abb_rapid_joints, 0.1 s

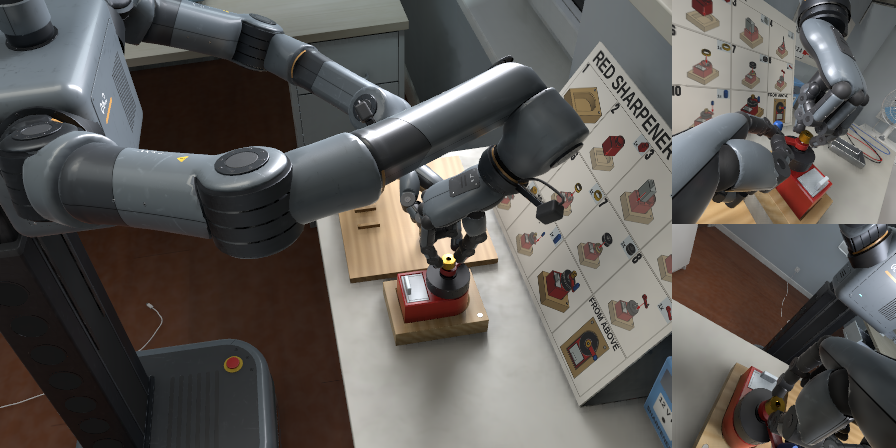R joints 90 57 -85 69 129 -113 -135, 564 -267 999, 1 2 -100, -98 18 0, 4, tips 16 32 123, 25 61 125, 6 45 63, -13 42 56. L joints 53 27 -58 78 -78 29 -155, 530 -201 968, -38 -80 -47, -90 43 0, 0, tips 35 -77 94, 30 -110 121, 6 -40 65, -13 -37 60. Torso joints 623. Base. Camera 389 -866 1690, 3 70 -71, 99 -12 -7
T_ROB_R: MoveAbsJ [90.0,56.6,-84.7,69.4,128.8,-113.1,-135.4], vmax, fine, tool0;
T_ROB_R: g_MoveTo 4.3;
T_ROB_R: Set_thumb [16.2,32.4,123.3];
T_ROB_R: Set_index [24.8,61.1,125.1];
T_ROB_R: Set_middle [5.6,45.2,63.4];
T_ROB_R: Set_ring [-13.5,42.1,56.3];
T_ROB_L: MoveAbsJ [53.4,27.3,-57.9,78.5,-78.5,28.9,-154.7], vmax, fine, tool0;
T_ROB_L: g_MoveTo 0.0;
T_ROB_L: Set_thumb [35.5,-77.5,94.3];
T_ROB_L: Set_index [29.5,-110.1,120.6];
T_ROB_L: Set_middle [5.6,-39.9,64.7];
T_ROB_L: Set_ring [-13.0,-37.4,59.7];
Set_torso [623.1];
Set_base [0.0,0.0,0.0];

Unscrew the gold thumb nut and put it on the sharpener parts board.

T_ROB_R: MoveAbsJ [95.0,55.6,-91.3,71.8,127.2,-114.6,-146.7], vmax, fine, tool0;
T_ROB_R: g_MoveTo 0.0;
T_ROB_R: Set_thumb [18.0,43.7,119.6];
T_ROB_R: Set_index [23.8,49.7,121.1];
T_ROB_R: Set_middle [5.6,45.2,63.3];
T_ROB_R: Set_ring [-13.3,41.7,57.1];
T_ROB_L: MoveAbsJ [53.5,27.4,-57.9,78.7,-78.6,28.9,-154.5], vmax, fine, tool0;
T_ROB_L: Set_thumb [35.5,-77.4,94.3];
T_ROB_L: Set_index [29.4,-110.4,120.4];
T_ROB_L: Set_middle [5.6,-39.9,64.6];
T_ROB_L: Set_ring [-12.8,-37.5,59.6];
Set_base [0.1,0.0,0.0];
